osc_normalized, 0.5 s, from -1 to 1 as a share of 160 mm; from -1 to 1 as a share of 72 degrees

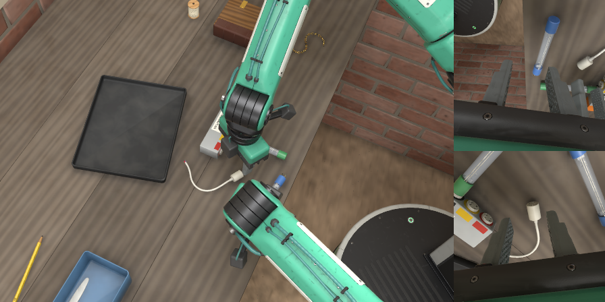R 496 -378 66, 0 1 -100, -14 99 1, 40. L 506 -239 105, -37 -21 -91, 50 -87 0, 40. Camera 788 54 1072, -24 -41 -88, -90 43 5

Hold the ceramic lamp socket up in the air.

[0.086, 0.036, -0.272, 0.002, -0.005, 0.000, 0.27, 0.000, 0.000, 0.000, 0.000, 0.000, 0.000, 0.28]
